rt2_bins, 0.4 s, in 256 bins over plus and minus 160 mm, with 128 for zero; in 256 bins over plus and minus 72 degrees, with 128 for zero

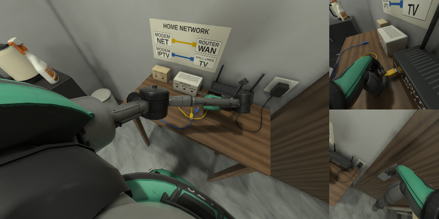R 457 -381 518, 0 0 -100, 100 0 0, 96, tips 15 -12 123, 21 106 124, 4 106 125, -13 107 122, -28 104 102. L 573 24 26, 45 0 -89, -1 -100 0, 0, tips 17 -37 106, 19 -53 108, 6 -43 70, -10 -40 62, -22 -39 56. Base. Head 29 48. Camera 107 38 520, 51 32 -80, 48 -88 -4

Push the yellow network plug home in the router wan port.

0 128 128 128 128 128 128 0 128 128 128 128 128 128 128 128 128 128 128 128 128 128 128 138 127 129 128 128 128 254 128 126 127 129 130 127 128 128 125 128 127 126 128 127 126 128 128 128 128 128
